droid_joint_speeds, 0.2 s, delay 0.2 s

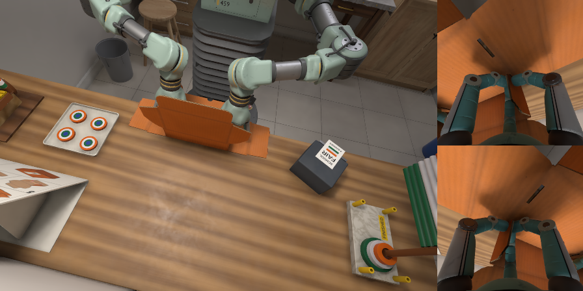R joints 91 29 -98 98 -132 92 134, 565 -121 13, 25 0 -97, 0 100 0, 0, tips 0 -11 131, 5 4 132, -5 4 132. L joints 89 24 -95 95 -135 95 134, 566 81 14, 25 -1 -97, 1 100 0, 0, tips 0 11 131, 5 -4 132, -6 -4 132. Torso joints 256. Base. Camera 958 58 633, -50 -1 -87, -20 97 11

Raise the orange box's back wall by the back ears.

[0.00, -0.01, 0.00, -0.02, 0.03, 0.01, -0.03, 1.00, 0.000, 0.000, 0.000, 0.000, 0.000, 0.000, 0.000, 0.000, 0.000, 0.00, 0.00, 0.00, 0.00, 0.00, 0.00, 0.00, 1.00, 0.000, 0.000, 0.000, 0.000, 0.000, 0.000, 0.000, 0.000, 0.000, 0.000, 0.000, 0.000, 0.00]
